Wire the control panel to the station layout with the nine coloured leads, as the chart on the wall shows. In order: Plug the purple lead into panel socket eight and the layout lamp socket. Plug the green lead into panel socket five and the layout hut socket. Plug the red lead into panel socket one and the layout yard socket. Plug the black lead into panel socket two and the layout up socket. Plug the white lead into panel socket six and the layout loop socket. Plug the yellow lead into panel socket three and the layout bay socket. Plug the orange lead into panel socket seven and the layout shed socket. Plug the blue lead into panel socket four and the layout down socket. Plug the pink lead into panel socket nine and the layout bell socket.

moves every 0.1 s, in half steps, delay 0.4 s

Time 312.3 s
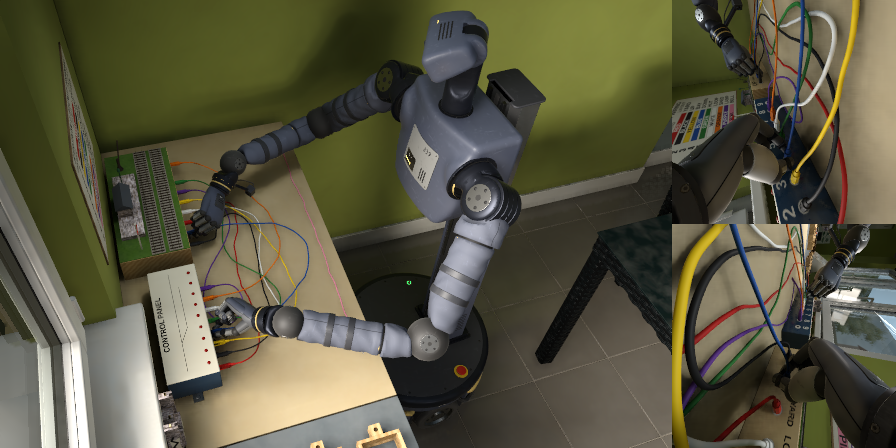C549 R417844535424558470532493406000t523546622i517552625m507545563r490543556l478542551e502817623 L443843458423558474531499405000t515462623i517442625m507455563r490457556l478458551e563812437

R500502500t494489501i499508500m500497504r499499506l500498505
R506494504t492487501m500499504r499499504l500499504
R510488508t493490501i499504500m500499507r500500503l501498504
R506492506t497497501r500500502l501499504
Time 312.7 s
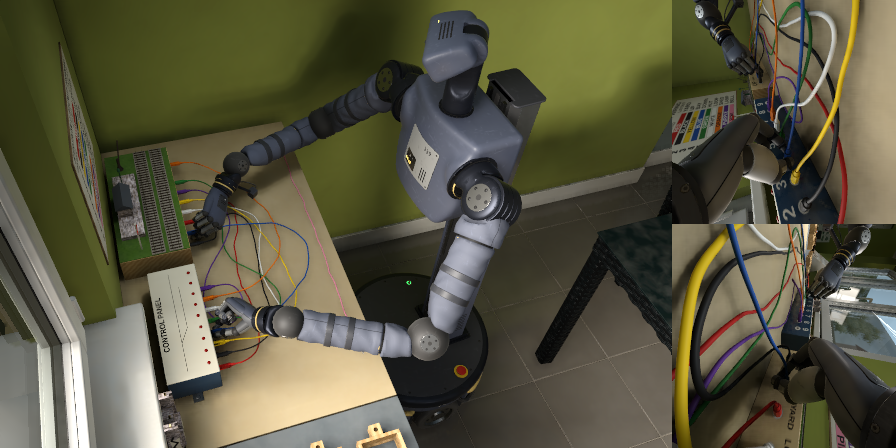C549 R418844535423557470532493405000t523543623i517555626m507545563r491542556l478542551e504818624 L443843458423558474531499405000t515462623i517442625m507455563r490457556l478458551e563812437

Rm500501504l501499504
R498502498m500500502r500500502
Rt500504500i500497500m500500503r500500504l500500502
Rt500505500i500496500
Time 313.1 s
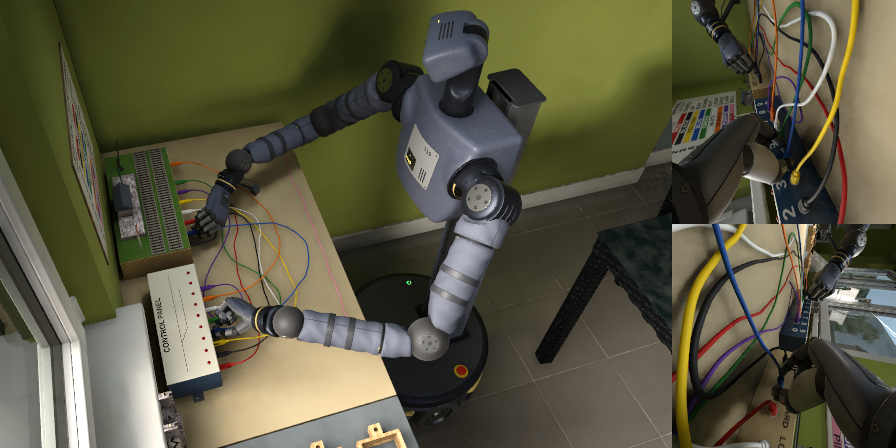C549 R420842536423557470531493405009t515529624i516562625m507543570r490541561l478539556e504818625 L443843458423558474531499405000t515462623i517442625m507455563r490457556l478458551e563812437

R496504500t500505500 L486500490
Rt500504500i501496500
Rt500504500i500501500
Rt500504499i500496499
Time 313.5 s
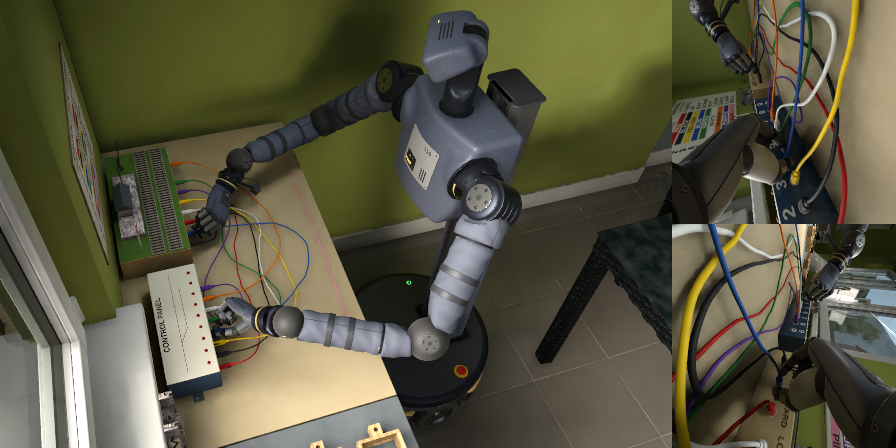C549 R420842536423557470532493405006t515532624i515561625m507543574r490540565l479539559e505818626 L443843458423558474531499405000t515462623i517442625m507455563r490457556l478458551e563812437

Rt501514495i502485495m500500497r500500498l501501498
Rt503523490i505475489r500500497l501500497
Rt503526488i505473487m500500497r500500497l501500497
Rt503526488i505473487m500500497r500500497l501500497
Rm500500497r500500497
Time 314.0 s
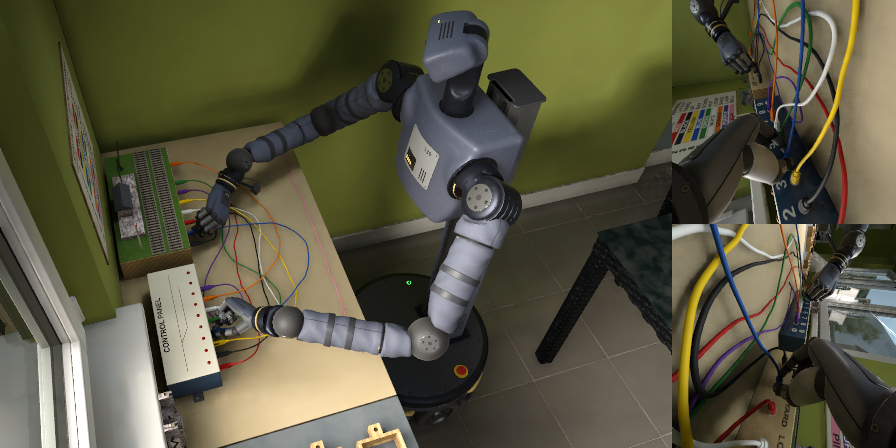C549 R420842536423557470532493405000t515536624i516560625m507543574r490540566l479539560e505817626 L443843458423558474531499405000t515462623i517443625m507455563r490457556l478458551e563812437

Rm500500497r500500497l500500498
Rm500500497r500500497l500500498
hold
Rm500500497r500501497l500501498
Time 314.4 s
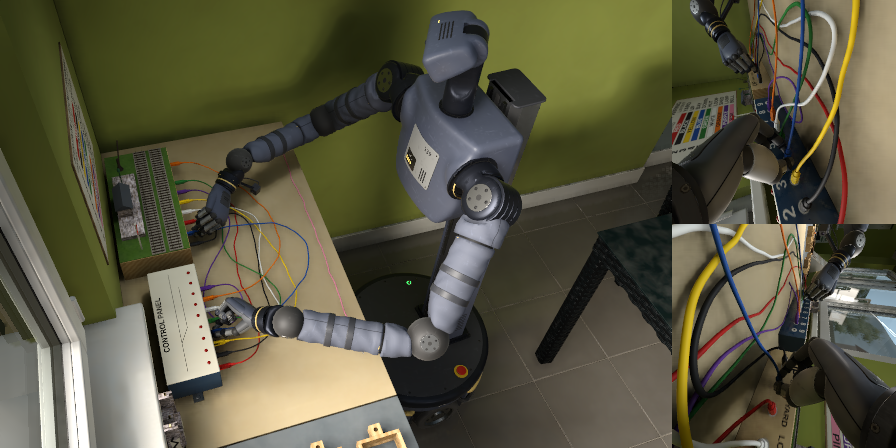C549 R420842536423557470532493405000t515538624i517558625m507544570r490540562l479539556e505817626 L443843458423558474531499405000t515462623i517442625m507455563r490457556l478458551e563812437

hold
R496506498m500500497l500501498
Rm500501498r499501499l500501499
hold
hold
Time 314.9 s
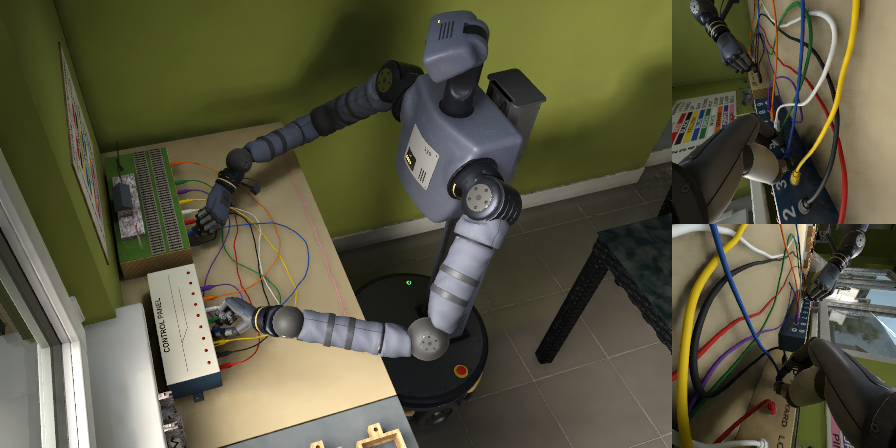C549 R420842536423557470532493405000t515538624i517558625m507544566r490541558l479540553e505817626 L443843458423558474531499405000t515462623i517442625m507455563r490457556l478458551e563812437

R494504496t504529486i505469484r500501499l500501499 L488500490
R490504496t505533483i506466481
R486504496r500501499
R482504494t505533482
R480504496i507466480
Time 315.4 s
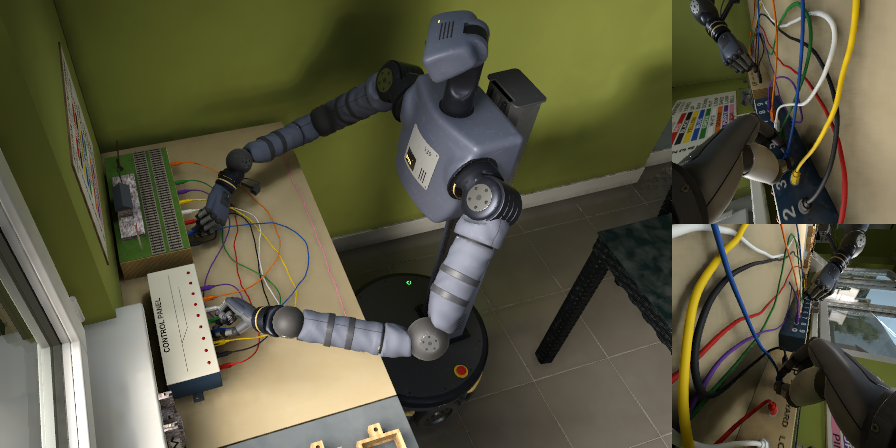C549 R420842536423557470532493405000t515538624i517558625m507545563r490542557l478541552e505818626 L443842458423558474531499405000t515462623i517442625m507455563r490457556l478458551e563812437

R476506499
R474506497
R474506495 L486502490
R472506495
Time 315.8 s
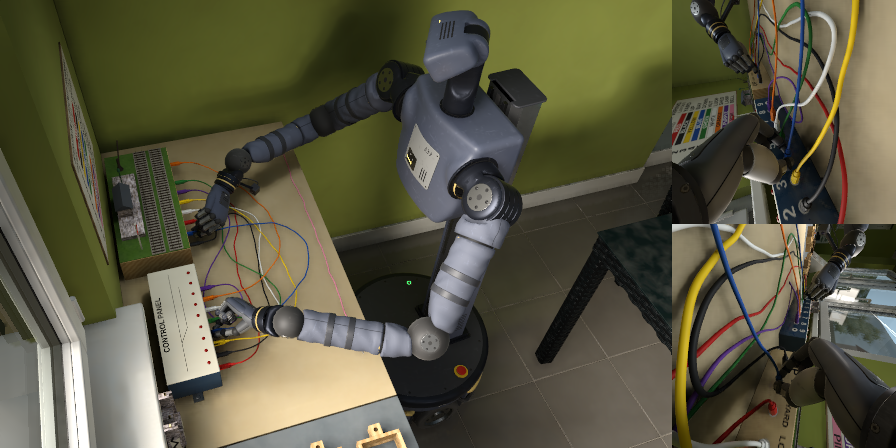C549 R419843536424557470532493405000t516538623i516558625m507545563r490543556l478542551e504817625 L443842458423558474531499405000t515462623i517442625m507455563r490457556l478458551e563812437

R472504497
R472506495
R472506495
R474506495
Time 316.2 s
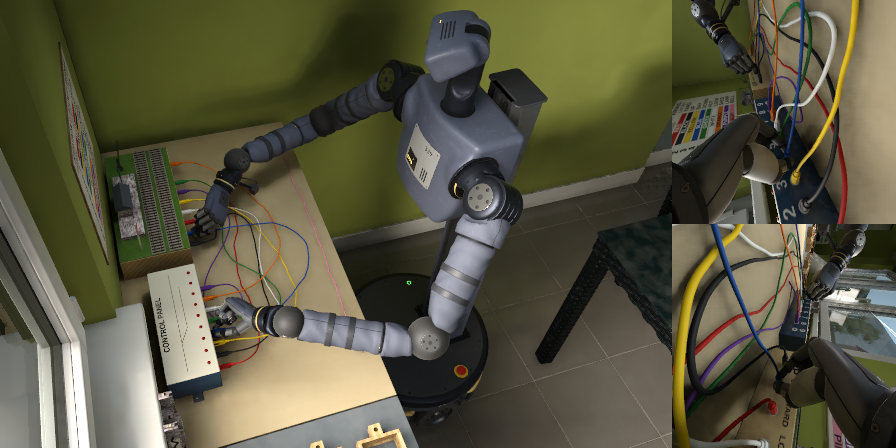C549 R419842536424558470532493406000t517538623i516558625m507545563r490543556l478542551e503817625 L443842458423558474531499405000t515462623i517442625m507455563r490457556l478458551e563812437

hold
hold
R478506499
R480504500
R478504497
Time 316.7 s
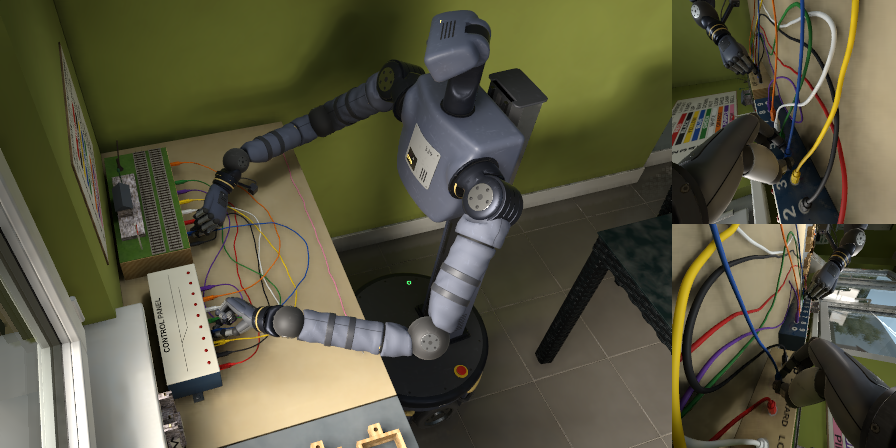C549 R419842535424558470532493406000t518538623i516557625m507545563r490543556l478542551e503817624 L443842458423558474531499405000t515462623i517442625m507455563r490457556l478458551e563812437

L486502490
R476506497
R472508499
R474508497
R474508495
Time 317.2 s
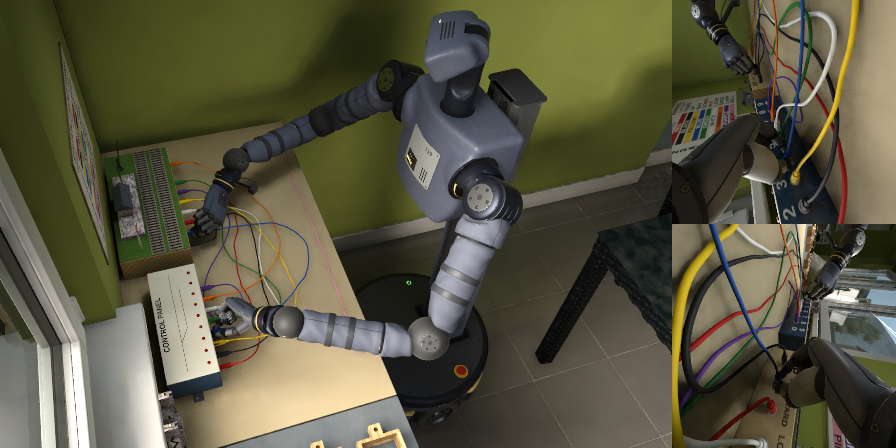C549 R419842535424558470532493406000t518538623i516557625m507545563r490543556l478542551e503817625 L443842458423558474531499405000t515462623i517442625m507455563r490457556l478458551e563812437

R476510497
R476508499
hold
L486502490
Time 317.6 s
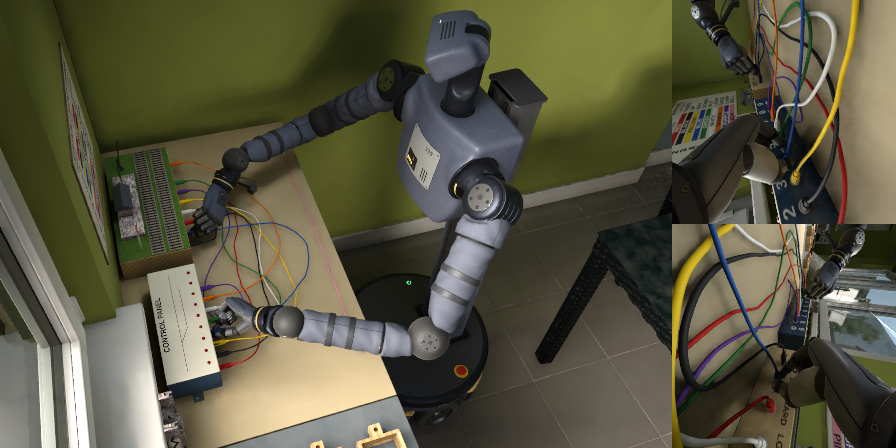C549 R418842535424557470532493406000t520539623i516557625m507545563r490543556l478542551e503817624 L443842458423558474531499405000t515462623i517442625m507455563r490457556l478458551e563812437

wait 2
R486510498
R496512500
R502512500
R506510500
R506510500
hold
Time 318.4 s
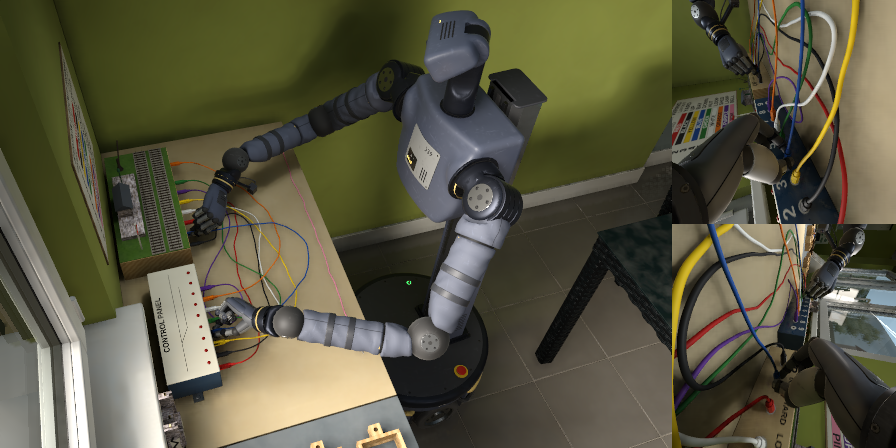C549 R418842536424557470532493406000t519539623i516557625m507545563r490543556l478542551e503817624 L443842458423558474531499405000t515462623i517442625m507455563r490457556l478458551e563812437

hold
R498512500t505509497i502488495m500500502r500499502l500499501 L492500496t502482493i502519492
R494506500t504489504i499507502m500498504r500499504l500498504 L498500500t500501500i500501500
Rt504485504i499511502m500499507l501497504 L498500500t500501500i501499500
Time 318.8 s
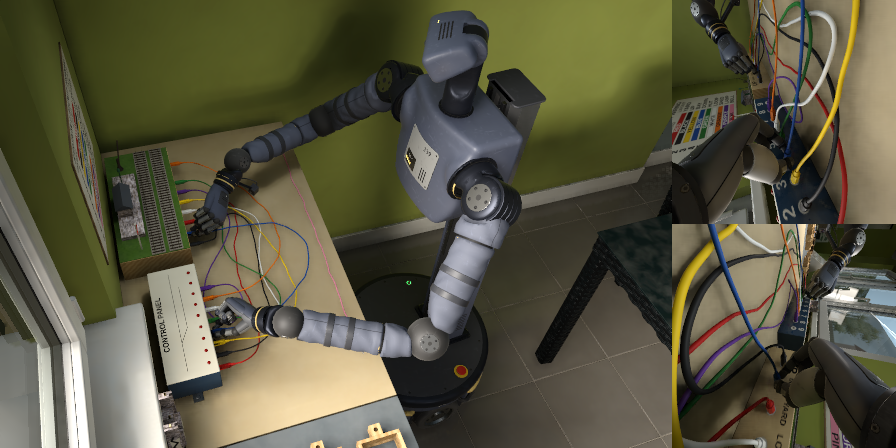C549 R419841535423556470532493405000t515543621i517554624m507545563r490543556l478542551e504817625 L443842458423558474531499405000t515462623i517442625m507455563r490457556l478458551e563812437

R496502502t503487503i499509502m499500505r500499506l501499505 L498496500t501502500i501497500
R500488502502500496500m499500503 L500484500500500496500t501502500i500496500
R506468504502502492500m500500502r500499504l500500503 L506468500502498492500t500502500i500496500
R519452524504510488500m500500502r500500502 L524450501506490488500t500503500i500498500m500500501r500501501l500500501
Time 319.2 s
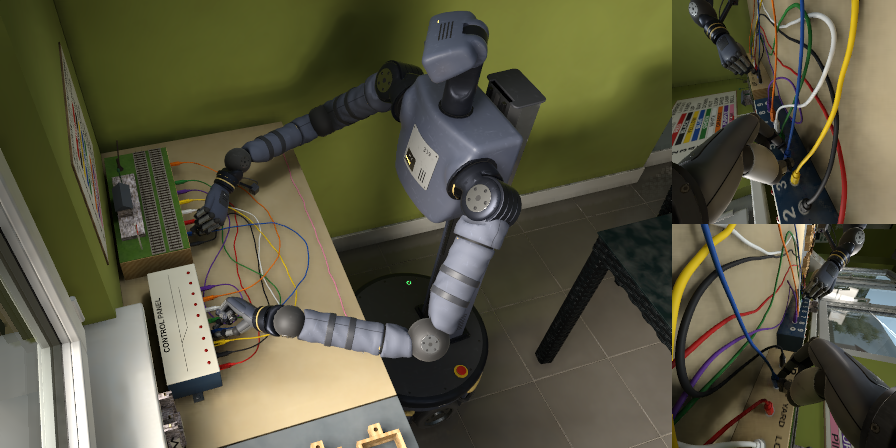C549 R419841535423557470532493405000t513542622i516555624m507543566r490542559l478540553e504817626 L443843459423558474531499405001t514464624i516442626m507455563r490457556l478458551e564812437

R531446547504520488500t500499500m500500502r500500502l500500502e517490540 L544444503508480488500i499499500m500502504r500502503l500501503
R540458565500528492500m500500502e541500551 L560454505508472492500t500502500m500500506r500501503l501503504
R544476575498534496500m500500502l501500501e557508553 L568472504508466498500m500501504r500501506l500501504
R544486581498538498500e569514548 L570484504506464502500m500502504l500500502
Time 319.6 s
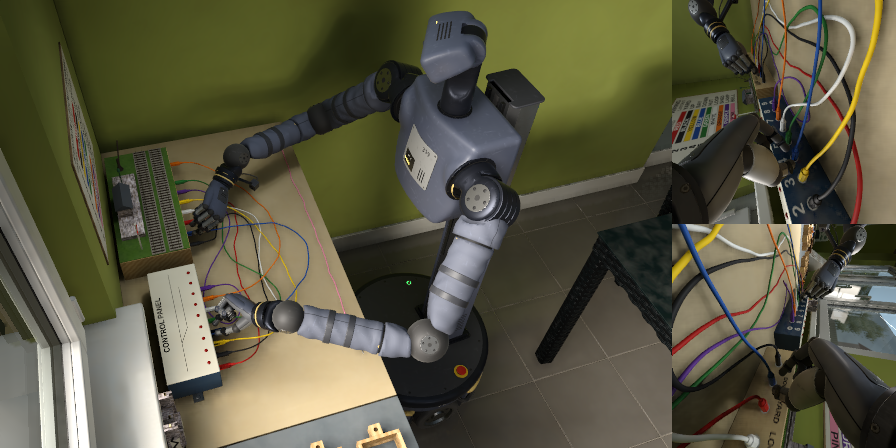C549 R420838536426561472530493405007t515531624i516563626m506543571r490540564l478539558e503816626 L444838459425561473533498406006t515467624i517437626m507455563r490457556l478458551e563811436

R542490581498538500500e575520538 L568490504504462504500m500502504l501500502
R540494581500538500500e579524526 L568494502504462504500t500501501r500500502l501500502
R540496581500540500500 L568496502504462504500r500500502
R540498581500540498500 L568498502504462502500m500499502r500500502l500500502e547546547
